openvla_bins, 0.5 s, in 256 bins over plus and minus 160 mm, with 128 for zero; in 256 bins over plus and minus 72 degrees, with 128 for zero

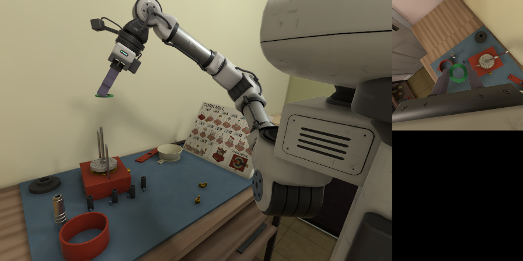R -241 -106 514, -53 84 9, -33 -31 89, 41. Base. Camera 1362, 7 -95 -30

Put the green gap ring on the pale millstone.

128 128 128 128 128 128 89 127 144 128
